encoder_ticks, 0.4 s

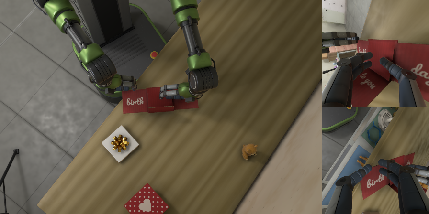R joints -2 -11 104 -4 -96 -64, 419 -143 24, 23 53 -82, 34 74 58, 15, tips 0 -17 146, 12 15 146, -12 15 147. L joints -18 28 54 8 -84 -109, 525 -46 35, -44 -60 -67, 41 53 -74, 16, tips 0 18 145, 12 -15 146, -12 -15 146. Torso joints 698. Base. Camera 820 -270 1281, -21 14 -97, 54 84 1
2023,1924,3235,2003,955,1321,15,0,-17,146,12,15,146,-12,15,147,1838,2362,2664,2135,1095,804,16,0,18,145,12,-15,146,-12,-15,146,698,0,0,2048

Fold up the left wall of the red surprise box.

2032,1930,3268,1996,924,1299,19,0,-20,147,12,16,147,-12,16,147,1838,2361,2661,2136,1096,803,21,0,23,148,12,-15,147,-12,-15,147,697,0,0,2048
